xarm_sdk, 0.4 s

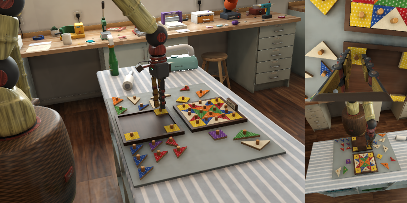R 482 334 60, 0 -1 -100, 54 -84 1, 23. Base. Camera 684 -797 597, -19 89 -42, 98 17 -7
arm.set_servo_cartesian([482.0, 333.8, 60.0, 179.7, 0.1, 32.8])
arm.set_gripper_position(146)
base.move(0.0, 0.0, 0.0)

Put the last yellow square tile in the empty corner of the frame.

arm.set_servo_cartesian([527.0, 407.4, 70.7, 179.6, 0.2, 34.0])
